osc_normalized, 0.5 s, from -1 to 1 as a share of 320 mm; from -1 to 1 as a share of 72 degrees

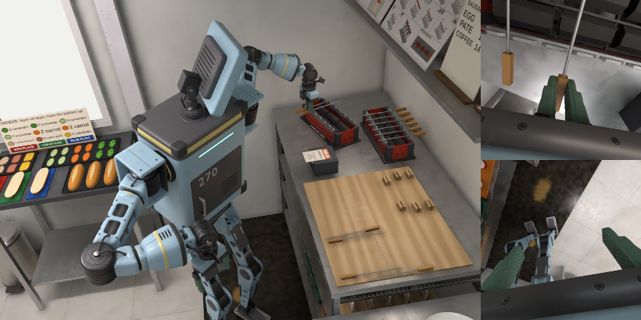R 298 -269 134, 0 0 -100, 0 -100 0, 110. L -40 747 133, 0 -1 -100, 91 -42 0, 12. Base. Camera 1106 -811 1337, -59 54 -61, 73 67 -12

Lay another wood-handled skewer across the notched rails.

[0.000, 0.000, 0.000, 0.000, 0.000, 0.000, -1.00, -0.027, 0.016, -0.022, 0.000, 0.000, 0.000, 1.00, 0.000, 0.000, 0.000]
